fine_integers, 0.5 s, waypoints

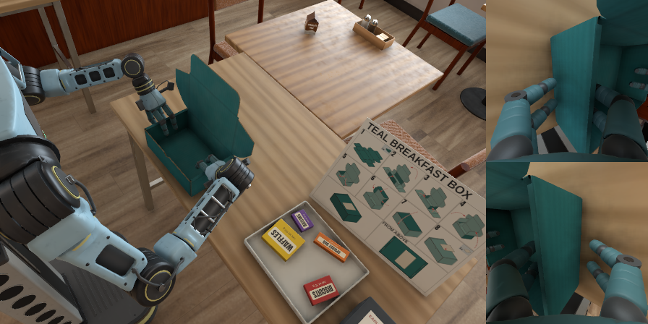R 474 -130 39, 8 56 -82, 4 -83 -56, 72, tips 18 -48 131, 19 40 132, -19 40 131, -19 -49 131. L 462 113 43, 13 -55 -82, 2 -83 56, 34, tips 19 27 130, 19 -23 131, -19 -23 132, -19 30 130. Base. Camera 122 -582 899, 44 41 -80, 78 -61 11
47399,-12988,3920,-25425,-212,-1232,7198,1844,-4781,13098,1857,4037,13155,-1857,3968,13113,-1857,-4897,13123,46215,11286,4257,25461,769,1586,3411,1866,2749,12958,1857,-2282,13125,-1857,-2309,13180,-1857,2950,12973,0,0,0

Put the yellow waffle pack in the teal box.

47992,-15710,12350,-30189,-3056,-4712,9476,1842,-5524,13088,1857,5481,13109,-1857,5594,13030,-1857,-5597,13123,46437,14488,12579,30596,-1845,4895,3940,1866,2749,13058,1857,-2795,13122,-1857,-2909,13080,-1857,2732,13074,6,23,0
